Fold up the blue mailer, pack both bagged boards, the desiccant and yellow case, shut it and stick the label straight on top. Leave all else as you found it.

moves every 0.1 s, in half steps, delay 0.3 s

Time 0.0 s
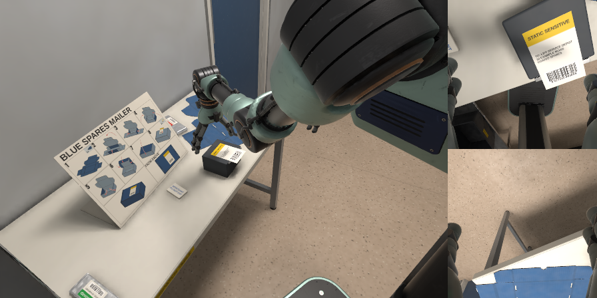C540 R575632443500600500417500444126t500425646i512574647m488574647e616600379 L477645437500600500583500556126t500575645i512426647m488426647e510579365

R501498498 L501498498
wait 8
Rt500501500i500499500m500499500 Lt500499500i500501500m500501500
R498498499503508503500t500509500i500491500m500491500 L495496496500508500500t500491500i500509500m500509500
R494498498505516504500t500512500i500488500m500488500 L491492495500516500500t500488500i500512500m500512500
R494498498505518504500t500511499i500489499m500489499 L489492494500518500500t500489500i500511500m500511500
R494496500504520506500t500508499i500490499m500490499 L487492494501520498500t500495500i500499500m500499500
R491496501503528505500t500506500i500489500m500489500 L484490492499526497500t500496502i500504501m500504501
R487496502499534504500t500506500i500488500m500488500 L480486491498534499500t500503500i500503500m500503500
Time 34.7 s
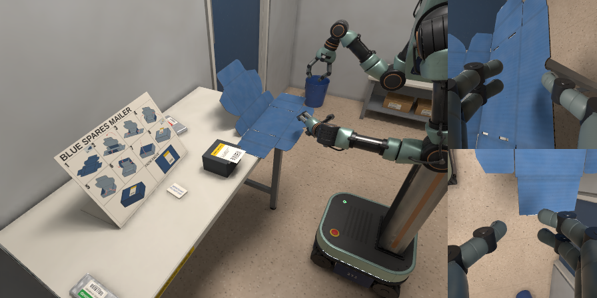C540 R599650563471596504415472545032t500475645i512524647m488524647e672637526 L574670493491541591553579469040t500529645i512472647m488472647e645634398

hold
R468514483488494504500 L503506499
R431532466477490507500 L503514499501500503500
R418538462472488507500 L500516500
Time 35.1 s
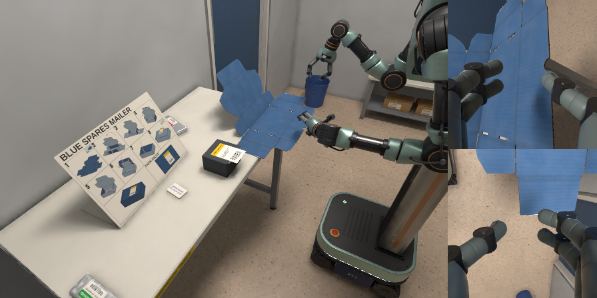C540 R597651562471596503415473544032t500475645i512524647m488524647e672637526 L574670493491541591553579469040t500529645i512472647m488472647e645634398

R416536461471488509500 L500516500501500503500
R419538460469488511500 L502516501501500503500
R419538460469486511500 L502516501501500503500
R420536462471488509500 L502514501501500503500
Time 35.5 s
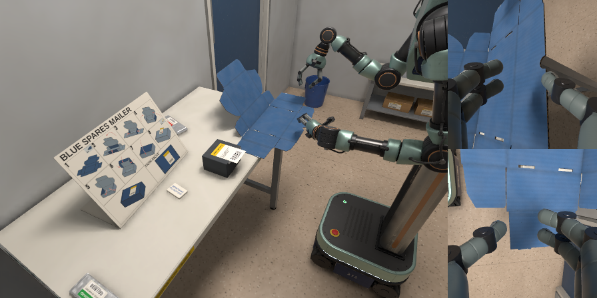C540 R579659554466592480412477542032t500475645i512524647m488524647e663635527 L573674493491541591552580470040t500529645i512472647m488472647e645634399

R420536462471488509500 L503516499501500503500
R421538460471488511500 L500514500
R422536463473488510500 L500512500
R434530469478490509500 L500510500
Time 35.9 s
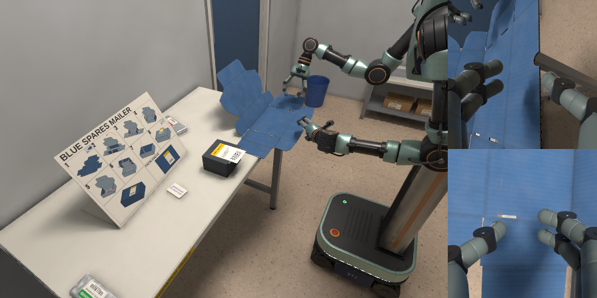C540 R560668545464582456410480538032t500475645i512524647m488524647e652631531 L573678493490539591551581470040t500529645i512472647m488472647e645634400

R446524473480492508500 L502508501
R451522477483494507500 L502506501
R463522483488496504500 L500508500501500503500
R485526493495498503500 L500510500
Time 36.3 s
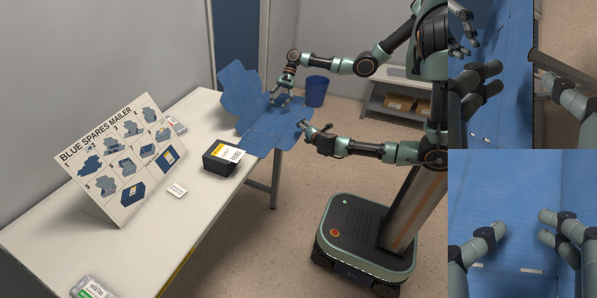C540 R546674538463571440408481534032t500475645i512524647m488524647e640622537 L573680493490539591551581470040t500529645i512472647m488472647e644634400

R501526498 L500512500
R504526501 L500512500
R502520501 L503510499
hold
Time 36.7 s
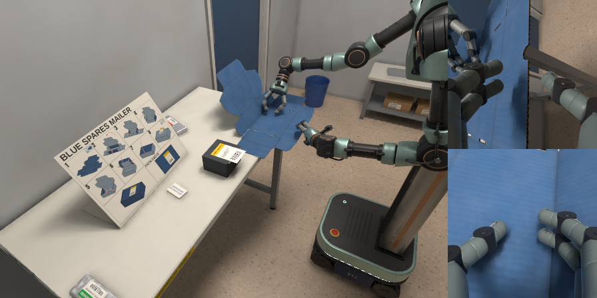C540 R542680536463568437408482533032t500475645i512524647m488524647e633616541 L573683493490539592550582471040t500529645i512472647m488472647e644635401

L497502501
hold
Rt500499501
hold
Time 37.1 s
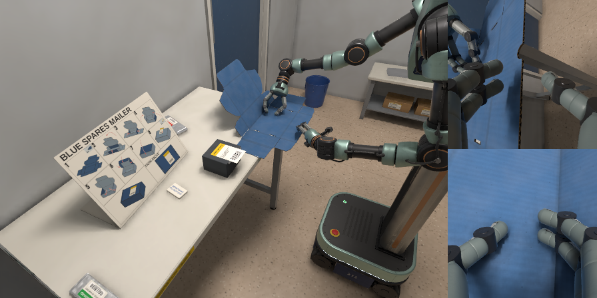C540 R542680536463568436408482534031t500476645i512524647m488524647e631613542 L573684493490539592550582471040t500529645i512472647m488472647e643635402

Rt500499502
L497498501
hold
L497500501
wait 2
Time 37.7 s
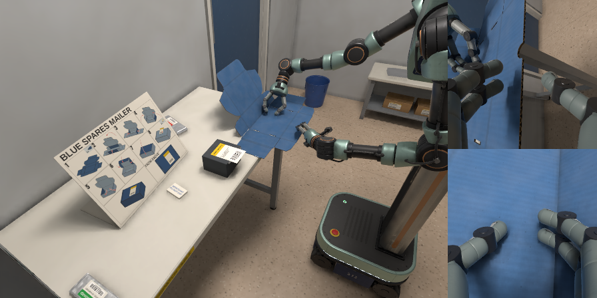C540 R542680536464568436408482534031t500475646i512524647m488524647e631613542 L573684493490539592550582471040t500529645i512472647m488472647e643635402

L479498512
L461494521
L461482523499500497500
L466470518496500494500
L473452512491500489500
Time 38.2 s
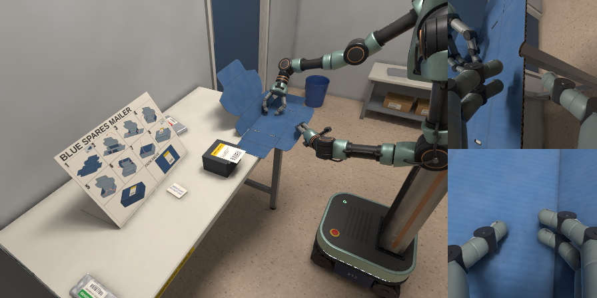C540 R542680536464568436408482534031t500475646i512524647m488524647e631613542 L569683496490539592550582471040t500529645i512472647m488472647e639636404

L476440509489498483500
Rt500498501 L468440512486496478500
L460448518483496475500t500495499
Rt500496501 L449458525482498473500t500493499
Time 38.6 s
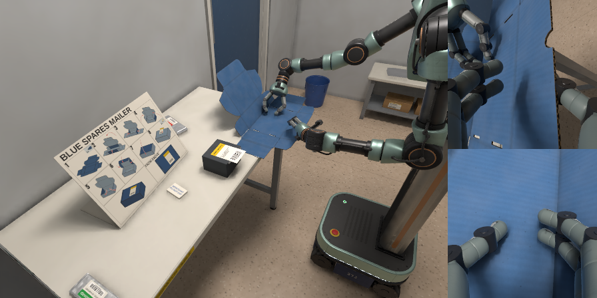C540 R542680536464568436408482534030t500476646i512524647m488524647e631613542 L563675498492545589556576467044t500533646i512472647m488472647e634637406

L444470529482498473500t500491499
Rt500493502 L441486531482498477500t500490498
Rt500491503 L440498533486498478500t500490498
R511514498t500489503 L442512533487498477500t500490498
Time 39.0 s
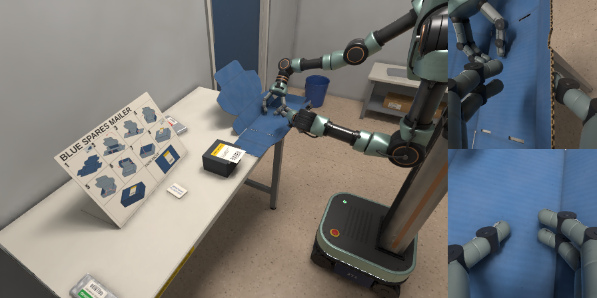C540 R541680536463568436408481534026t500480644i512524647m488524647e631613542 L553667503501557582570558459045t500534646i512472647m488472647e620639414

Rt500488503 L452518528486498478500t500490498
Rt500487503 L489504507494500494500
Rt500485503 L529486484505500510500
Rt500485503 L549484474511500517500
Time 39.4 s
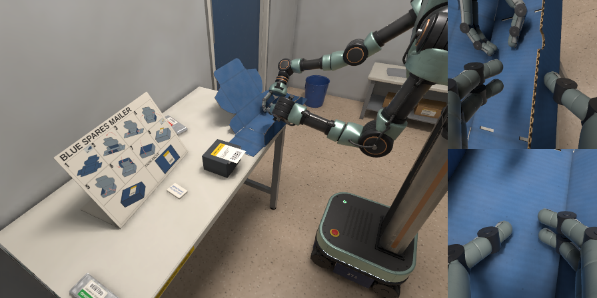C540 R541681536462568437408480534026t500481644i512524647m488525647e631614542 L542668509509564576578543455040t500530645i512472647m488472647e604636425

Rt500484504m500499500 L551490475511502517500t500497499
Rt500483504 L548498476507502511500
L541504480504500506500t500500501
Rt500482503 L523504487503500503500t500501501
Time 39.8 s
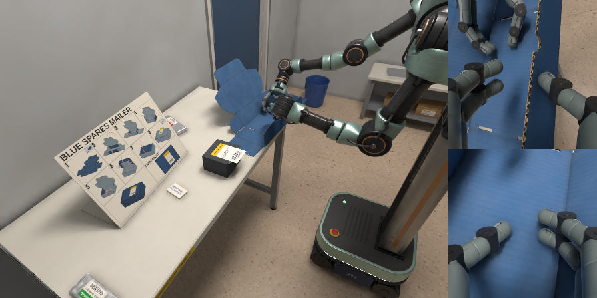C540 R541681536462568437408480534027t500479644i512524647m488524647e631614542 L549666505505561579575550456035t500524644i512472647m488472647e614638418

Rt500482503m500501500 Lt500502501
Rt500482503 L502500501t500503500
Lt500503500
Lt500503500
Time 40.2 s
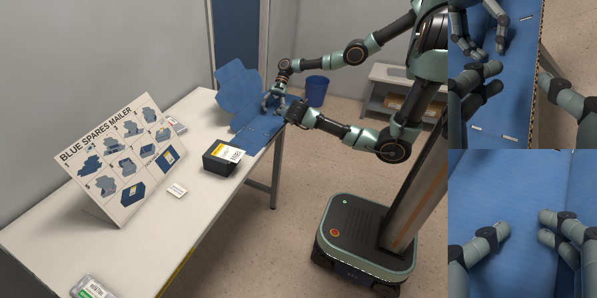C540 R541680537462568437408481534031t500476645i512524647m488523647e631614542 L554667502503560580573553457036t500525645i512472647m488472647e620639414

hold
hold
hold
L502498501
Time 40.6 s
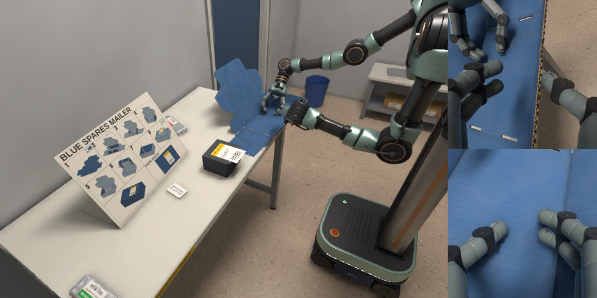C540 R541680537462568437408481534032t500475645i512524647m488524647e631613542 L554667502503560580573553457040t500529645i512472647m488472647e620639414

hold
Rt500485503
hold
L500506494498502499500
L496516486496506499500
Rt500486503 L494524481494510498500
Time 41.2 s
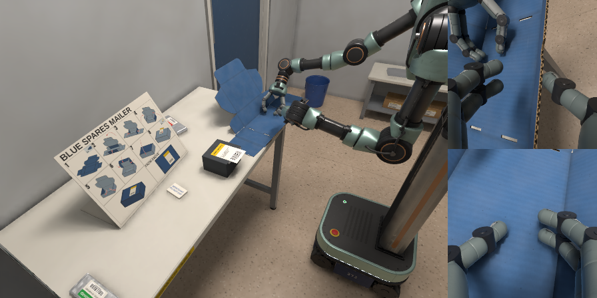C540 R541680537462568437408481534032t500475645i512524647m488524647e631613542 L555667502504560580573553457040t500529645i512472647m488472647e620639414

L493526477494512500500
L496520482496508499500
L499510491498504499500
Rt500487503
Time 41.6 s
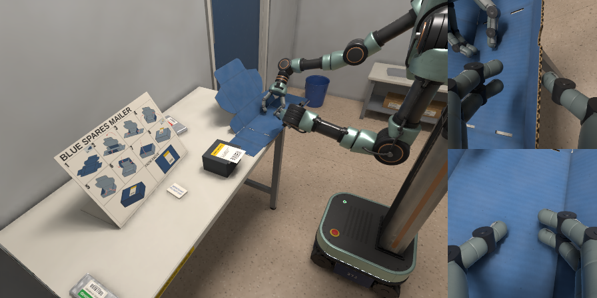C540 R541680537462568437408481534032t500475645i512524647m488524647e631613542 L553672497510563577570551450040t500529645i512472647m488472647e616638412

hold
hold
L504500499501500503500t500496500i500505500m500506500
Rt500487502 L505502497
L505502497501500503500t500496500i500505500m500506500
